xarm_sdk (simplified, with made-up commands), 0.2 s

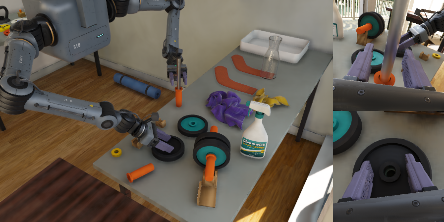R 581 -104 38, 54 54 -64, 71 -71 0, 55. L 446 173 138, 64 -77 0, -77 -64 0, 49. Base. Camera 1099 -796 826, -49 64 -59, 81 59 -3
right.set_servo_cartesian([580.7, -104.1, 37.6, 179.8, -50.0, 45.1])
right.set_gripper_position(497)
left.set_servo_cartesian([445.7, 172.9, 137.6, -31.5, -89.9, 161.2])
left.set_gripper_position(442)
base.move(0.0, 0.0, 0.0)

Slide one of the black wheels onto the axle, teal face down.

right.set_servo_cartesian([580.3, -104.7, 36.7, 179.7, -50.0, 45.1])
right.set_gripper_position(158)
left.set_servo_cartesian([445.8, 172.0, 116.9, -10.9, -89.9, 140.5])
base.move(0.0, 0.1, 0.0)
